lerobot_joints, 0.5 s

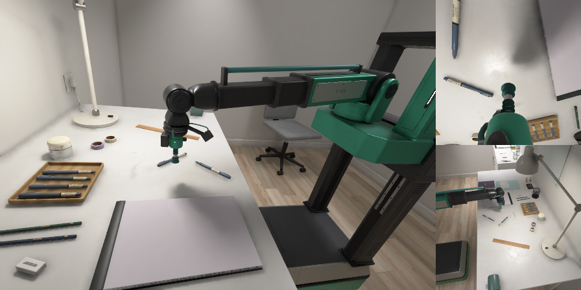R joints -12 84 92 158 0 -84 19, 761 149 810, 0 1 -100, 13 99 0, 40. Torso joints 577. Camera 766 670 1146, -22 -86 -45, -98 18 13
{"j1.pos": -11.7, "j2.pos": 84.2, "j3.pos": 91.6, "j4.pos": 158.3, "j5.pos": 0.3, "j6.pos": -84.2, "j7.pos": 19.4, "grip.pos": 100, "t1.pos": 577.1}

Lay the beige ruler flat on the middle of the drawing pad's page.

{"j1.pos": -2.1, "j2.pos": 84.1, "j3.pos": 90.9, "j4.pos": 155.1, "j5.pos": 0.0, "j6.pos": -83.9, "j7.pos": 14.9, "grip.pos": 100, "t1.pos": 577.1}
